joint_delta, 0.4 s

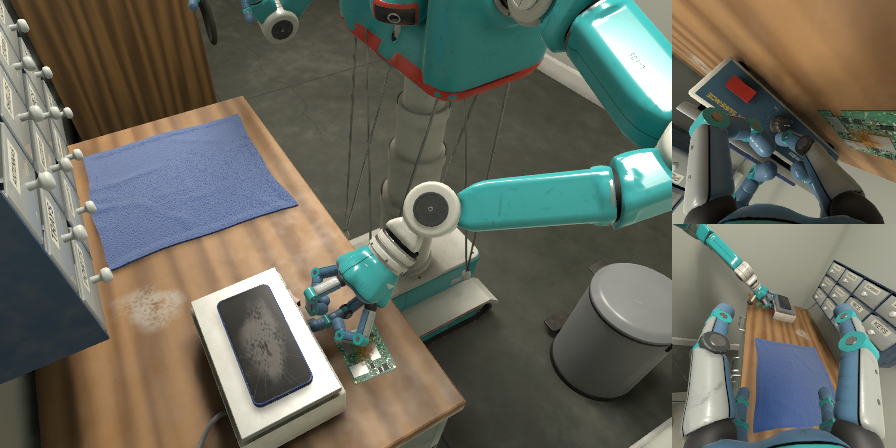R joints 28 20 3 135 78 -84 99, 381 -104 275, 29 92 -28, 85 -38 -36, 126, tips 0 -73 123, 72 0 123, 0 72 123, -72 0 123. L joints 11 78 -32 116 -159 40 -116, 491 444 42, 79 2 -61, -61 1 -79, 2, tips 0 -4 121, 19 0 91, 0 -19 91, -19 0 91. Torso joints 432. Camera 611 748 586, -30 -61 -73, -88 47 -2

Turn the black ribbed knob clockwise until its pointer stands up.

R501500500499500500500500 L506493497507500510500508t500507504i500500500m500500500r500500500
